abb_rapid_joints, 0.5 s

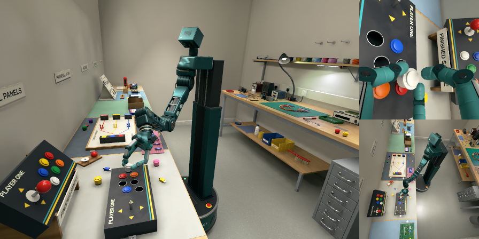R joints -37 45 80 31 -87 56, 599 446 126, 72 45 -52, 68 -60 43, 26, tips 0 -27 152, 11 6 147, -21 12 152. Torso joints 589. Base. Camera 743 1122 553, -46 -82 -33, -88 48 4
MoveAbsJ [-36.8,44.7,80.2,31.0,-87.1,55.9], vmax, fine, tool0;
g_MoveTo 26.1;
Set_thumb [0.0,-27.3,151.7];
Set_index [11.0,6.3,146.7];
Set_middle [-20.8,12.0,151.5];
Set_torso [589.4];
Set_base [0.0,0.0,0.0];

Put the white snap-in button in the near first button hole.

MoveAbsJ [-42.6,51.5,61.3,32.4,-77.1,48.5], vmax, fine, tool0;
g_MoveTo 11.6;
Set_thumb [0.0,-18.2,148.0];
Set_index [10.5,6.4,146.5];
Set_middle [-8.8,5.2,146.3];
